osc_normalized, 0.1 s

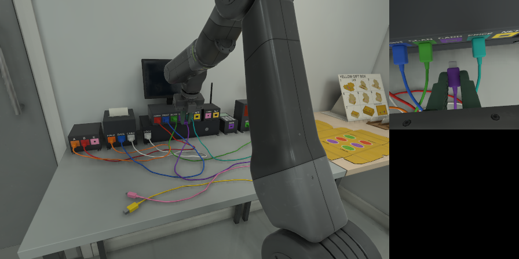R 678 23 911, 36 1 -93, 2 -100 0, 15. Base. Camera -60 241 1195, 87 -31 -39, -32 -95 3

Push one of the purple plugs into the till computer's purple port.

[0.020, 0.001, 0.001, 0.000, 0.000, 0.000, 0.99, 0.000, 0.000, 0.000]
